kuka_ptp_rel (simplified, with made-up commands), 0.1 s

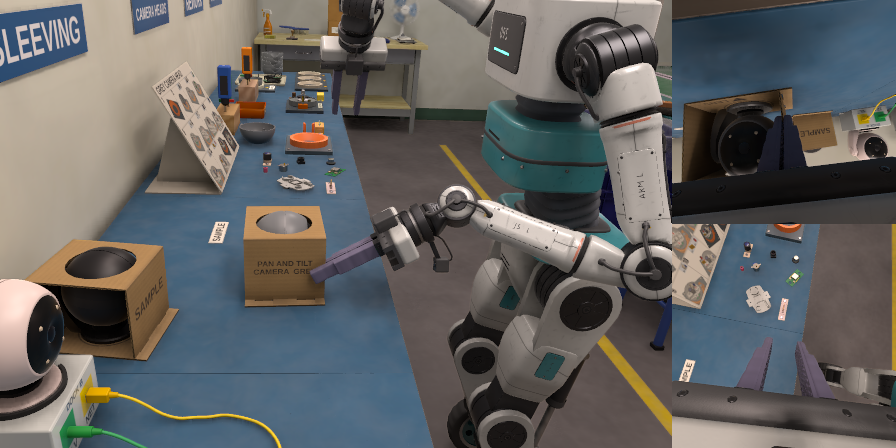R joints 119 11 -113 95 -72 100 -21, 431 -134 255, 5 -50 -87, -99 -10 0, 36. L joints -18 22 -16 126 -22 -50 43, 476 252 53, 88 9 -47, -11 99 0, 2. Torso joints 393. Base. Camera 469 1093 517, -2 -91 -40, -100 0 4

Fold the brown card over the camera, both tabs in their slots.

L: GRIP(0.0)
